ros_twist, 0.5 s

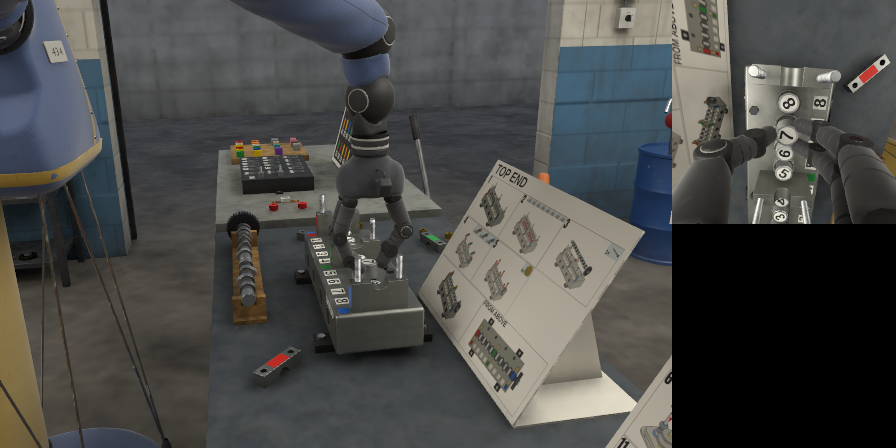R 719 -407 140, 1 0 -100, -100 -6 -1, 19, tips 0 -20 176, 15 22 178, -15 21 178. Base. Camera 561 -1335 513, 10 94 -31, 99 -11 -2

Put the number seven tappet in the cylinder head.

twist: {linear: {x: 0.000, y: 0.001, z: -0.023}, angular: {x: 0.00, y: 0.00, z: 0.00}}
gripper: {position: 0.005}
thumb: {thumb_x: 0.000, thumb_y: 0.000, thumb_z: 0.000}
index: {index_x: 0.000, index_y: 0.000, index_z: 0.000}
middle: {middle_x: 0.000, middle_y: 0.000, middle_z: 0.000}
cmd_vel: {linear: {x: 0.000, y: 0.000}, angular: {z: 0.000}}
